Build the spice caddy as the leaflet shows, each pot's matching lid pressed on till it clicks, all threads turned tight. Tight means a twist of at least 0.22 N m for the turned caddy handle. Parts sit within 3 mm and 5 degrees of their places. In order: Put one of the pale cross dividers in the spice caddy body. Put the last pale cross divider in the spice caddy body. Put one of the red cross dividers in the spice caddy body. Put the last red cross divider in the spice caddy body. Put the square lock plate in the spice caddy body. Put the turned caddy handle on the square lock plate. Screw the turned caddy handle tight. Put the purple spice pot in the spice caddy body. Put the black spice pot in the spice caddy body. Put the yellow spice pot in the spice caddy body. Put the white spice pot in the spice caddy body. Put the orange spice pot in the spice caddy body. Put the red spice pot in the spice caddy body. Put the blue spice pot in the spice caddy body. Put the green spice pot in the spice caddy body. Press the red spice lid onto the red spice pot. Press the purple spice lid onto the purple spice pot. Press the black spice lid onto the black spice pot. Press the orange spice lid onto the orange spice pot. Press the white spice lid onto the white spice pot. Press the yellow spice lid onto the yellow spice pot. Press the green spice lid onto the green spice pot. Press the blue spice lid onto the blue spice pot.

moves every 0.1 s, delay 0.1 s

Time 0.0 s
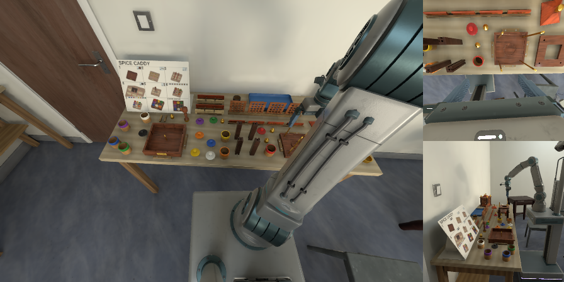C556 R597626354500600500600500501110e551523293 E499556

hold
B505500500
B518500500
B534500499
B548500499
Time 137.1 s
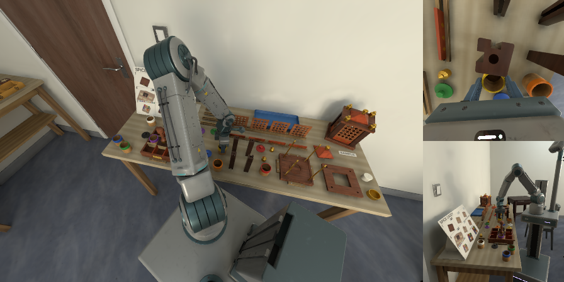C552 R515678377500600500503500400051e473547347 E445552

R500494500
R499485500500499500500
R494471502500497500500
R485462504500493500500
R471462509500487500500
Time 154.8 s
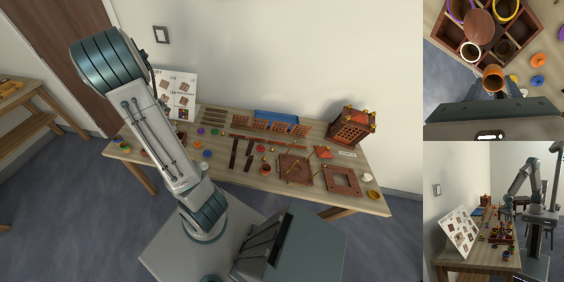C552 R447662368507599491584499554051e456536320 E445552

hold
hold
hold
R500500501
hold
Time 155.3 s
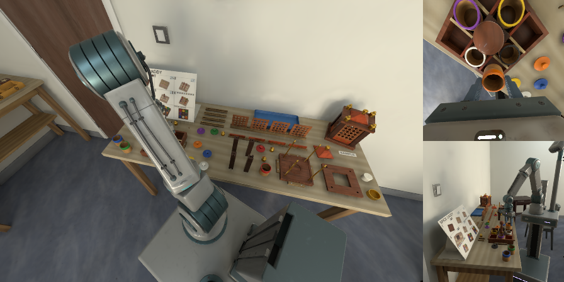C552 R443663369506599491585500553051e454537321 E445552

R500503500
R501508500
R500512500
R500512500
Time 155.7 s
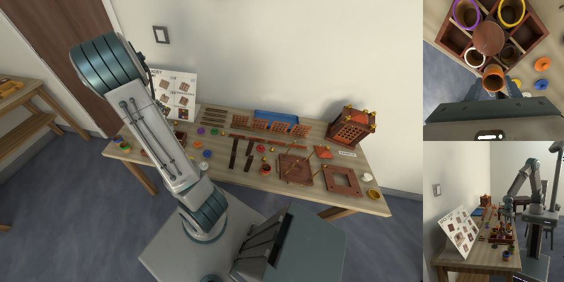C552 R443665369506599491585500553051e454537322 E445552

R500513500
R500515500
R500517500
R500516500
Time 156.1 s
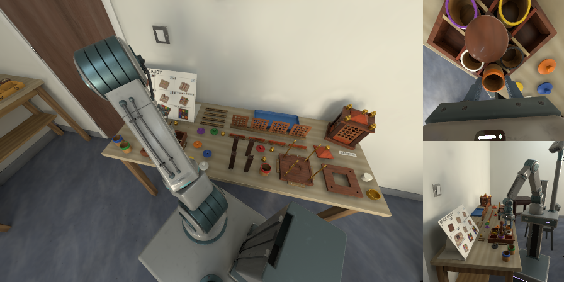C552 R443671369506599491585500553051e451540325 E445552

R500513500
R500508500
R500504500
hold
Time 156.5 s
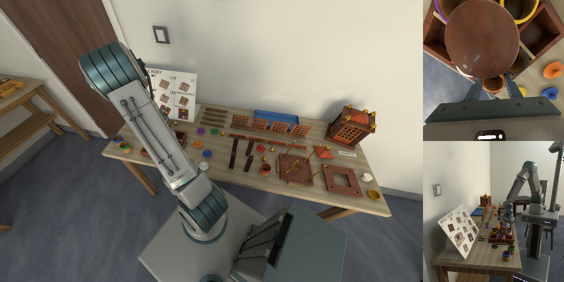C552 R443676369506599491585500553051e450543328 E445552

hold
R500502500499501500512
hold
hold
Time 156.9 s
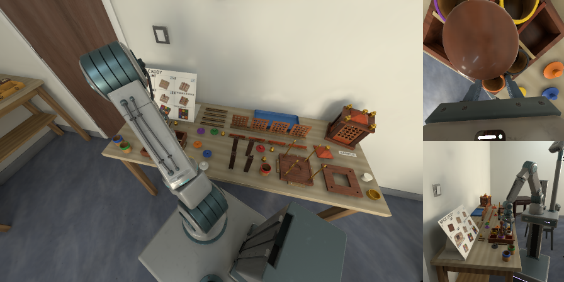C552 R443676369506599491585500553063e450543328 E445552

hold
R501495500
R501489500
R505478498
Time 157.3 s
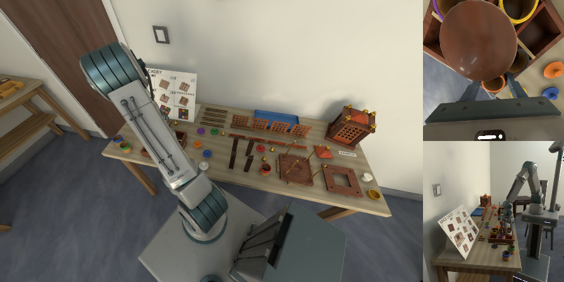C552 R443675369506599490585500552063e450543328 E445552

R513465494
R523458490501500500500
R534460485
R543467483501500500500
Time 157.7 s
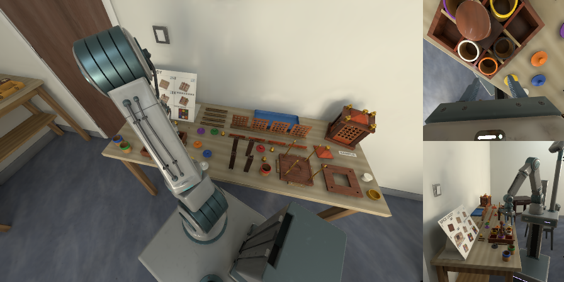C552 R448663367505599491585500553063e457535320 E445552

R548473482
R551478482501500501511
R553483482
R554486483501500500500
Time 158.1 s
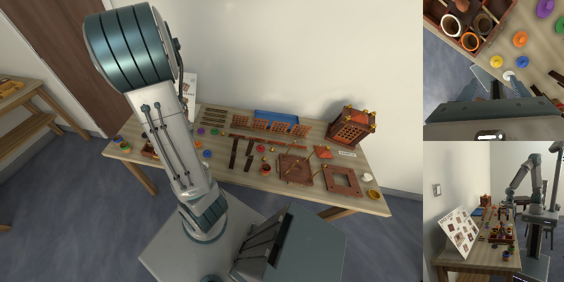C552 R470651359504600493585500552074e474525308 E445552

R555487484501500500500
R555487485
R556488486501500500500
R556488488501500500500
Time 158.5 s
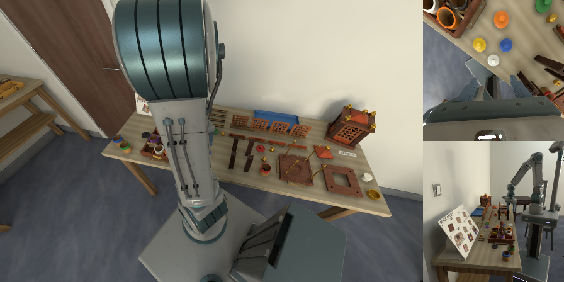C552 R492645352503600494585501552074e488521298 E445552

R557488490501500500500
R557490491501500500500
R558492492501500500500
R558494493501500500500
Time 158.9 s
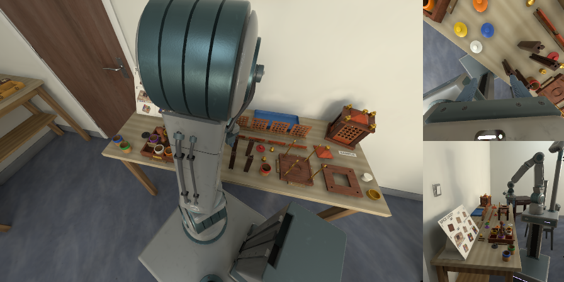C552 R515641347502600496585501553074e497520290 E445552

R559496495
R559500496501500500500
R559505498
R558513499501500500500
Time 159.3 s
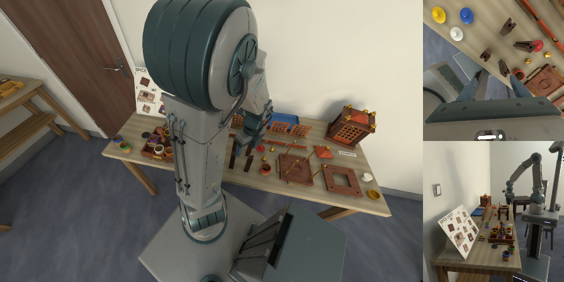C552 R539640344500600498585501553074e497521295 E445552

R555521500
R549530500501500499500
R541540500
R530547501501499500500e535528545
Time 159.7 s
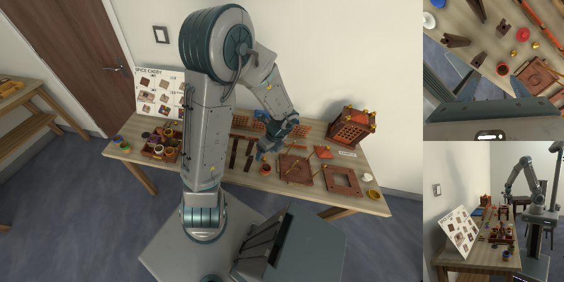C552 R559647344500600498585501552074e501527319 E445552

R520550501e534528537
R510543501501500500500e528523526
R503530500
R500516500
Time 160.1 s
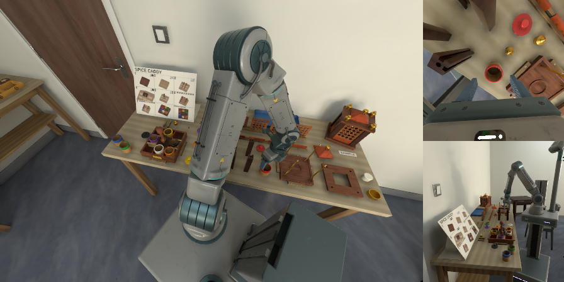C552 R568668344499600499585501553074e515538335 E445552

R500506500
hold
hold
hold
R500508500
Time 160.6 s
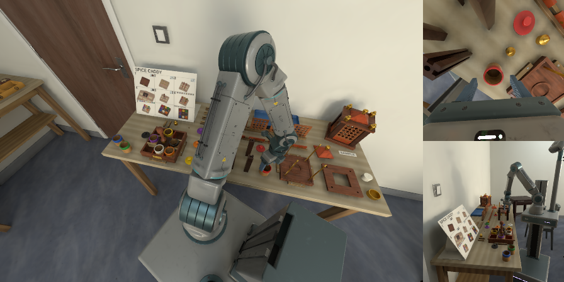C552 R568671344500600500585500553074e518540336 E445552

R500516500
R500518500
R500514500
R499508500
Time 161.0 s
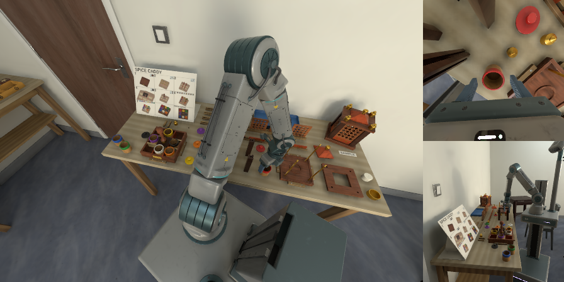C552 R568676344500600499585500553074e521543338 E445552

R500503500500500499460
R500501500500500500460
R500501500500500500460
R500501500500500500490
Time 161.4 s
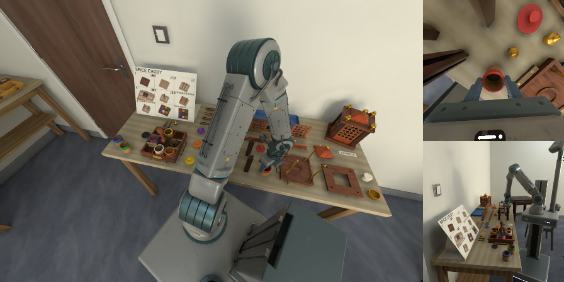C552 R569678344500600500585500553050e522544339 E445552

R500501500500500500490
R500501500500500500490
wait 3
R500494500
R500486500
